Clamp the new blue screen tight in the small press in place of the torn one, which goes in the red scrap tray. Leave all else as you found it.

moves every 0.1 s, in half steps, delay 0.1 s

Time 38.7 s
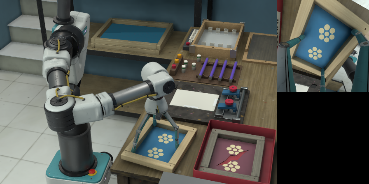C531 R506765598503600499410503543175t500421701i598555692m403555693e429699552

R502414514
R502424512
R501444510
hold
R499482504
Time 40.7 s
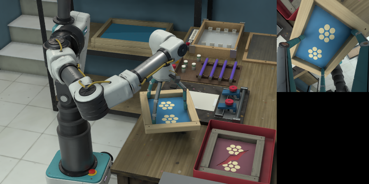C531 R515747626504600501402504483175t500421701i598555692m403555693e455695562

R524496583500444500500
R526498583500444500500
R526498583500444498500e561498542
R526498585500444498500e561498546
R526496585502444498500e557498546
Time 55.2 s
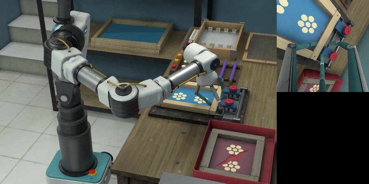C531 R571761652536590524591471470048t500469699i526515699m473512699e477706578

R502494502487504492500m504505500
R496494503476506485500t500501501m504506500
R491492505467510479500t500502501m504507500
R488490504464510475500m504508500
R489488506470510476500
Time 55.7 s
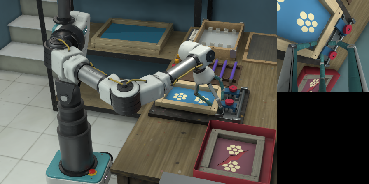C531 R571760651549587505585455472049t500469700i526515699m474517700e479702579

R491490507477508481500e512478510
R489494510479510481500e514482514
R488494514477510479500t500502499m503500499
R486496516475512477500m502499499
R488496518475512477500m498496499
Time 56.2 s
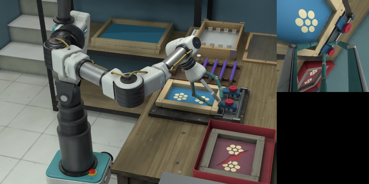C531 R569758652561578487574438475046t500471699i526515699m477519699e483698583

R496496527481510480500t500499500m497496500
R501496538486506486500
R509498549493502491500
R514498553495502493500
R513498549
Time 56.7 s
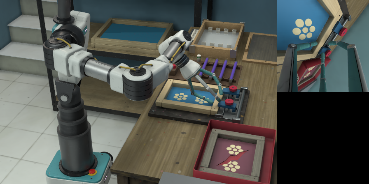C531 R571758659567571479567429478047t500470700i526515699m474515699e490698592

R510498539497500496500
R505498523
R502498512
hold
hold
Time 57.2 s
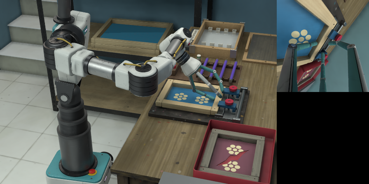C531 R572758664568569478566428479047t500470700i526515699m474515699e493698597

R502498500
R508498499
R514498496
R516498496
R518498495
R518498495
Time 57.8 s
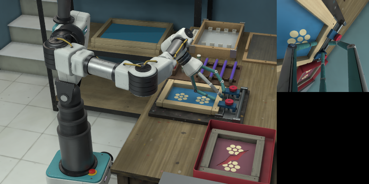C531 R575758663568570478566428479048t500469700i526515699m474515699e493698597

R514498496
R512498498
R508498499t500502500
hold
R502498502
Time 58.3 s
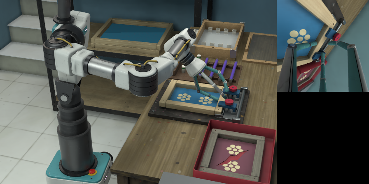C531 R577758663568570478566428479048t500469700i526515699m474515699e493698597

hold
hold
hold
R496496503500500500500
R496490503501500504500
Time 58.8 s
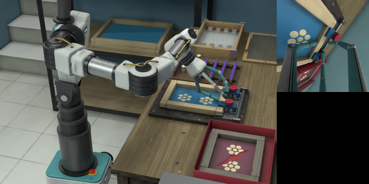C531 R577758663568570478566428479048t500469700i526515699m474515699e493698597

R496480503504500514500
R501468504507500523500
R509458509513502535500
R520454511516504542500t500499500
R533460518519506548500
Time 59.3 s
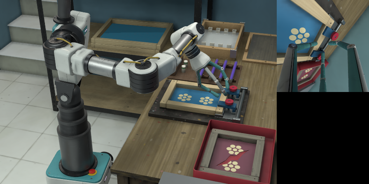C531 R578752663554582482578443474047t500471700i526515699m474515699e494694599

R542470524519508550500
R547478530519508550500
R549484531519510548500
R546488528518510544500
R542492524518510540500
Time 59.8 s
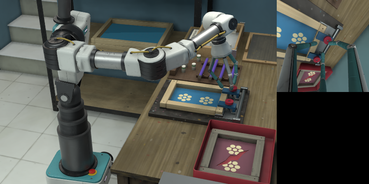C531 R586749670518598493591481462047t500470700i526515699m474515699e503691620

R533500520515508532500
R524510515509506523500
R514520510506504513500
R505530505
R500530502500502502500
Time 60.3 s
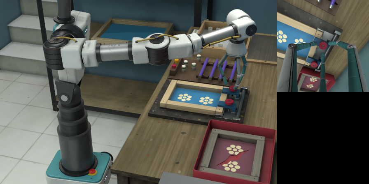C531 R590753674500600501591500458047t500470700i526515699m474515699e507690640

R498524498
R498514500
hold
hold
hold
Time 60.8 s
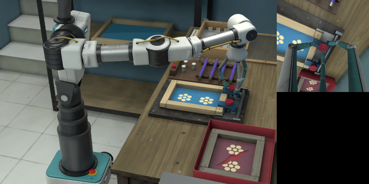C531 R590756673500600500591500458047t500470700i526515699m474515699e507691640

Rt500501500
Rt500506500i495497500m505497500
Rt500512500i490494500m510494500
Rt500506498i492495498m508495498
Rt500520493i475486491m524486491
Rt500532487i463479481m538478481
Rt500533487i461478480m539477480
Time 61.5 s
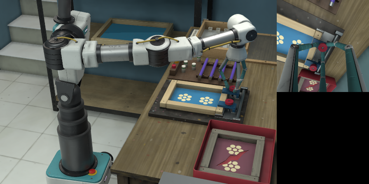C531 R590756673500600500591500458028t500479698i517510698m482510698e507692640

R496496503500514498500t500529489i465480483m536480483
R496494503500538498500t500532487i460477479m540478479
R498494502500570500500t500536485i456474475m545476475
R498494502500600500500t500538484i454472473m547475473
R498494502500618500500t500534486i458475477m543477477
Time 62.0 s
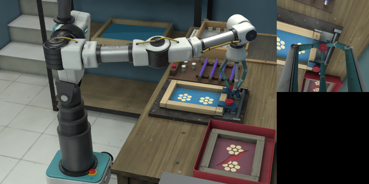C531 R590756673500600500576500435026t500480697i517510698m483509698e507692640

R498494502500626500500t500537484i454472473m547475473
R498494502500630500500
R498494502500630500500
R498494500500630500500m548475473
R498494500500630500500
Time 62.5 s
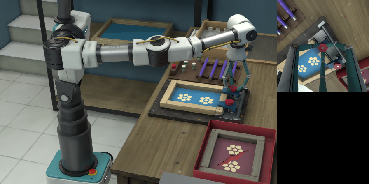C531 R590756673500600500492500400026t500481697i517510698m483509698e507692640

R498494500498630500500
R496494501498630500500
R496494501498630498500
R496494501500630498500
R496494501500630498500t500529489i462476480m539480481
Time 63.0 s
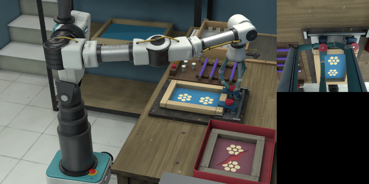C531 R590756673500600500413500451026t500481697i517510698m483510698e507692640

R496494501500630500500t500527491i464478482m536482483
R496494501500630500500t500531488i460475478m541479479
R496494501500630500500t500525491i466479483m534483484
R496494501500630500500
R496494501500630500500
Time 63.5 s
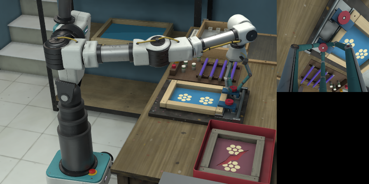C531 R590756673500600500411500545027t500480697i518509698m484511698e507692640

R496494501500622500500t500527491i463479482m535480483
R494494501500612500500t500525491i464481483m532480484
R494494501498600500500t500529489i458480479m535477481
R494494503498590500500t500527490i459484481m532475483
R494494503500578500500t500528489i455486479m531471481
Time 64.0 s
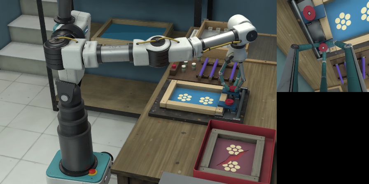C531 R590756673500600500476500597026t500481697i521504698m488515698e507692640

R492494503500568500500t500532487i449485475m533467478
R492494503500548500500t500536485i444484471m537463474
R492494503500528500500i444485471m536462474
Ri443486471m535460474
Rt501534486i443488471m534459474
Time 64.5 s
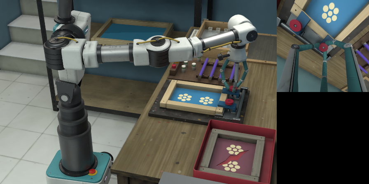C531 R590756673500600500515500599026t500482697i521503698m490516697e507692639

Rt501534486i443490472m533458474
Rt501532487i445488473m534461475
R495494505500484500500t500516495i474491491m518483491
R495494505500458500500t500501500i500499500m501500500
R495494505500442500500t500499500i501500500m499501500
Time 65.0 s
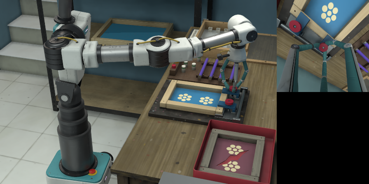C531 R590756673500600500510500599027t500481697i522503698m489516698e507692640

R493494505500440500500t500499500i501500500m499501500
R495496505500450500500t500499499i501499499m500501499
R494496503500466500500t500499499i502500499m500502499
R494492503500474500500t500493500i504506500m493503500
R496486503500472500500t500490501i503508501m489501501
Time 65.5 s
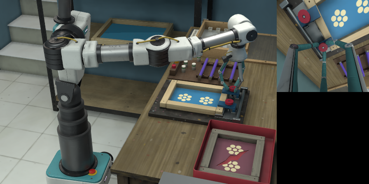C531 R590755673500600500473499596036t500476697i525506698m483518698e507691640

R496478501500454500500t500492502i502508501m490499501
R495470497500430498500t500498501i501505501m495498501
R493466491500404498500t500501501
R489464481500384498500m500499500e500494484
R488472473500370500500i500501500m500499500
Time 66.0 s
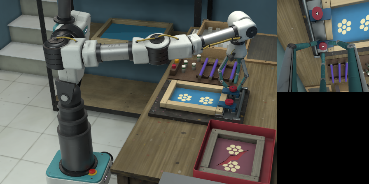C531 R590750672500600500432500574049t500469699i527514699m473516699e506689638

R485480468500362500500
R484486462498360500500
R482488460498360500500
R482490460500360500500
R482494460500358500500
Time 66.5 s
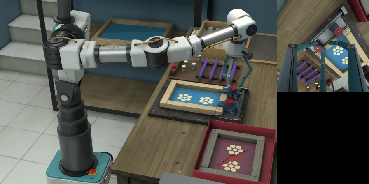C531 R587747663500600500405500469049t500469700i527515699m473516699e505689629

R482496460500358500500
R482500460500358500500
R484502458500360500500
R484504458500360500500
R484506460500362500500
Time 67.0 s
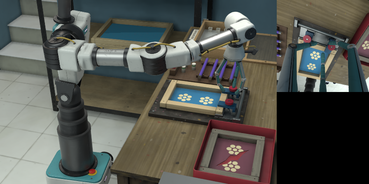C531 R584747654500600500471500404049t500469700i527515699m473516699e502690618

R485508464500364500500
R486514470500370500500
R489522477500378502500
R492528487500392502500
R495530497500408500500
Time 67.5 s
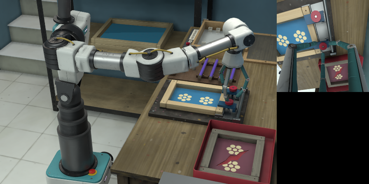C531 R581751647500600500569500428049t500469700i527515699m473516699e500692611

R498526500500430500500
R498518502500452500500
R498510502500472500500
hold
R496500503
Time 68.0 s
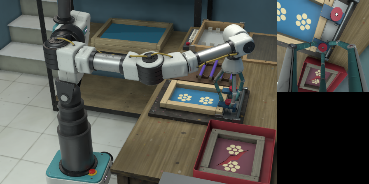C531 R581755647500600501590500456049t500469700i527515699m473516699e500694610

hold
hold
Rt500501500
Rt500506500i495497500m505497500
Rt500512500i490494500m510494500
Rt500506500i494497500m505497500
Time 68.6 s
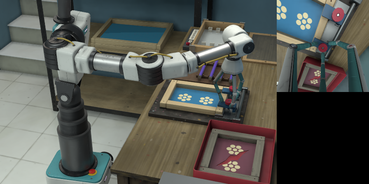C531 R581756647500600501590500457037t500476700i522512699m478513699e500694610

Rt500511497i486492496m514492496
Rt500525491i470483487m530483487
Rt500537484i456475476m544474476
R498496502498514500500t500537484i456475476m545474475
R498496500498536500500t500535484i457476476
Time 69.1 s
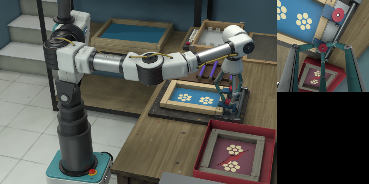C531 R581756647500600500589500455026t500482698i517508698m482511698e500694610

R498496500500568500500t500534486i457477477
R498496500500598498500i456479477m542472476
R500496502500618498500i454480476m542471476
R498494502500628500500
R498494500500630500500i454481476m541471476e503510506
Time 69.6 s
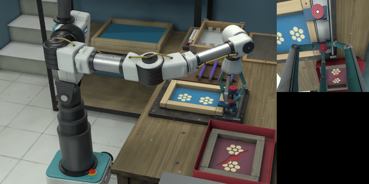C531 R581756647500600500539500408026t500482698i518507698m484512698e500694610

R498496500500630500500
R498494500500630500500t500533486i455482477m541471476
R496494501500630500500
R496494501500628500500
R496494503500628500500t500534486i454481476m542470475
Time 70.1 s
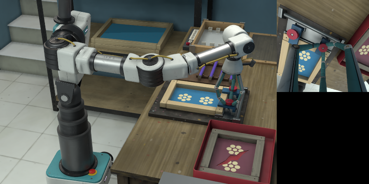C531 R582756647500600500445500416026t500482698i517508698m483511698e500696610

R496494503500630500500
R494494503500630500500
R494494503500630500500
R495494505500628500500
R495494505500628500500
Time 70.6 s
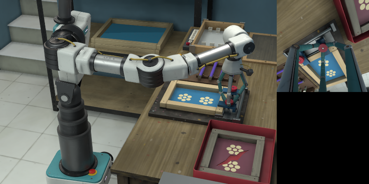C531 R582756646500600500400500498026t500482698i516509698m482510698e500697611

R495494505500628500500
R497494507500630500500i454481476
R497494507500630500500
R497494507500622500500
R497494507500612500500
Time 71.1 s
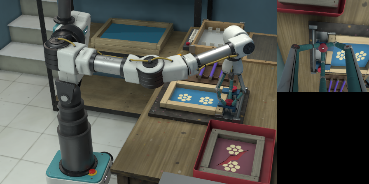C531 R581756646500600500442500581026t500482698i517509698m482511698e500697611

R497494507500598500500e503510510
R499494506500588500500
R499494506500578500500t500533486i453483476m542470475
R499494506500568500500
R497494507500550500500t500532487i451487476m539467476
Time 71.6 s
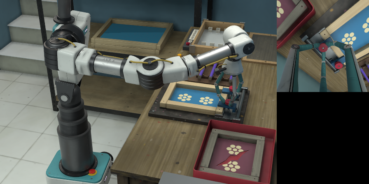C531 R581756646500600501503499600025t500482698i519506698m485513698e500699611

hold
Ri450490476m537465476
hold
Ri450491476m536464476
Rt500530488i452489477m537467476
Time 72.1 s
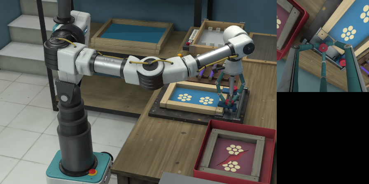C531 R581756646500600501515499599025t500482698i519506698m485513698e500699611

R497494507498494500500t500515495i477493492m518484492
R497494507498480500500t500500499i500500501m501500500
R497494507500472500500t500499500i501501500m499501500
R497494505500470500500t500499500i501501500m499501500
R496496503500476500500t500500499i501501500m499502500
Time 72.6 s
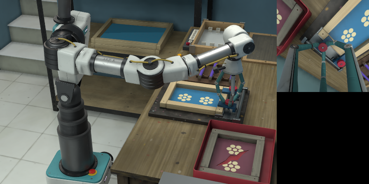C531 R581756646499600500502500600031t500478698i521507699m483514699e500699612

R496496503500484498500t500499500i502501500m498502500
R498492502500490498500t500491500i507506500m491504500
R498486502500492500500t500482501i511510500m486505500
R496476503500490498500t500479501i514513500m482507500
R492464503497488496500t500483501i515512501m483507501
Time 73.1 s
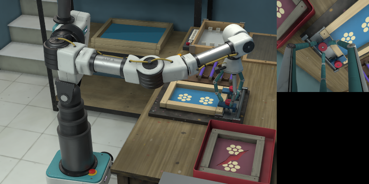C531 R581754647500600500492500600062t500460699i532517699m469520699e500698611

R484452502496482488500
R476442503493478479500
R466440503492474469500
R456442502490472461500
R448446501490470455500
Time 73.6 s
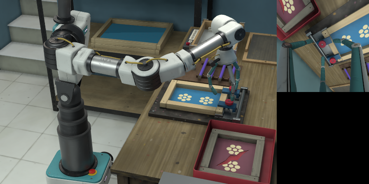C531 R577742646518598497476508597084t500451699i542524700m458524700e494695599

R446448504487470453500
R444448504487470453500
R446448506487468453500
R450452503490470455500
R454458503490472459500
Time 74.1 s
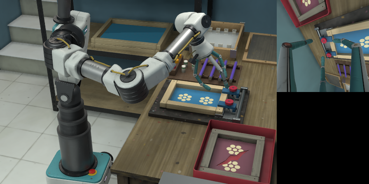C531 R568731646553585496461528588084t500451699i542524700m458524700e480696581

R464466503492478469500
R474474504495484477500
R484484504496492486500
hold
R497496505
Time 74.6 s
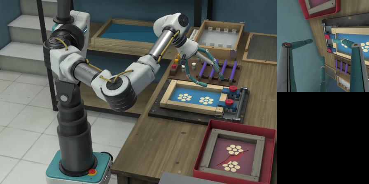C531 R564725646567574499458539582084t500451699i542524700m458524700e473696574

hold
hold
hold
hold
hold
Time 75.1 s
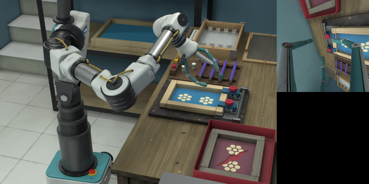C531 R564725647567575499458539582084t500451699i542524700m458524700e473696574

hold
hold
hold
hold
hold
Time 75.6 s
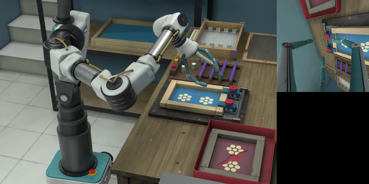C531 R564725647567575499458539582084t500451699i542524700m458524700e473696574

done
